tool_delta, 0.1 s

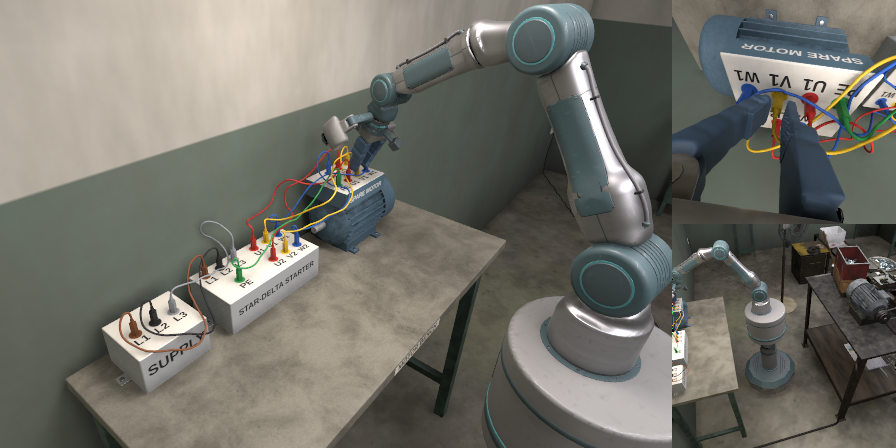R 73 497 1140, -27 91 31, -75 0 -66, 18. Base. Camera 731, 2 52 86, 100 -4 0

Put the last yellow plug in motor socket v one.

R497498467500499499501 B500500500
